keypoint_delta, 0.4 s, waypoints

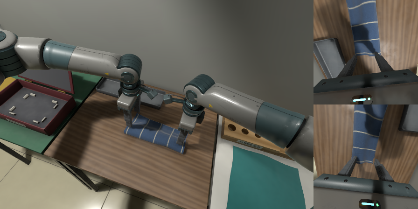R 144 588 317, 0 100 0, 34 0 94, 70. L -59 588 390, 0 100 0, -34 0 -94, 69. Base. Camera 639, 5 79 62, 100 -7 0

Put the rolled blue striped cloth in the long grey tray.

R487528467501500497500501498 L488528466500500500501501499 B500500500
